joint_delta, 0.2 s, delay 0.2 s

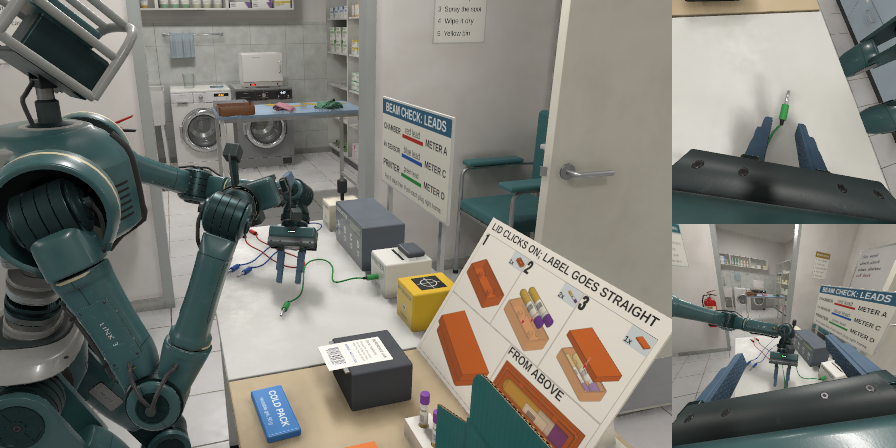R joints 19 13 9 140 -98 82 -37, 370 -91 337, 38 92 -7, 89 -34 31, 110. L joints 57 34 -63 85 -84 83 -73, 455 87 62, -26 -52 -82, -90 43 1, 33. Torso joints 404. Base. Camera 221 -1064 611, 27 90 -33, 96 -29 -1

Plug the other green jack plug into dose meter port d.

L495495496497496496493500 B500500500
